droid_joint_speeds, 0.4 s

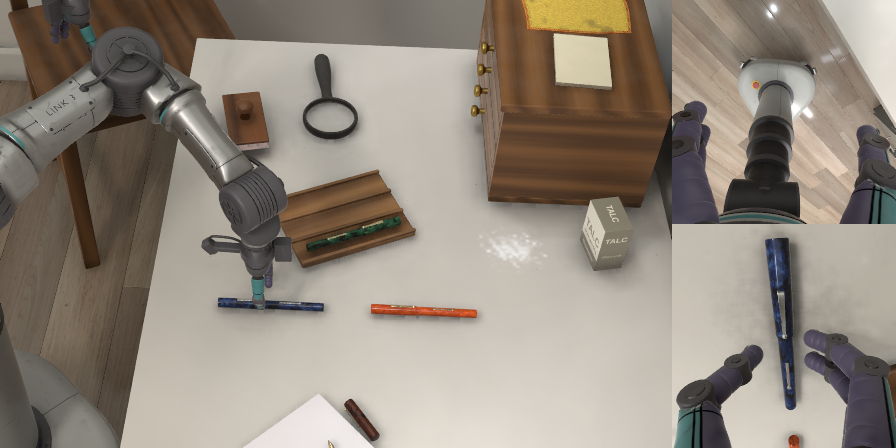R joints 98 -13 -70 106 -91 69 42, 283 -369 33, 3 -3 -100, 70 71 0, 24, tips 0 -18 96, 8 17 97, -8 17 97. L joints 123 9 83 94 122 87 -8, 276 -19 218, 0 0 -100, 0 -100 0, 83, tips 0 50 96, 8 -49 97, -8 -49 97. Torso joints 215. Camera -294 -1083 1156, 48 48 -73, 73 -68 3

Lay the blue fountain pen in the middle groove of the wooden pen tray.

[-0.04, -0.02, -0.03, 0.00, 0.03, 0.03, 0.00, 0.71, 0.000, 0.000, 0.000, 0.000, 0.000, 0.000, 0.000, 0.000, 0.000, 0.02, 0.00, 0.01, -0.03, 0.02, 0.03, -0.01, 0.00, 0.000, 0.000, 0.000, 0.000, 0.000, 0.000, 0.000, 0.000, 0.000, -0.010]
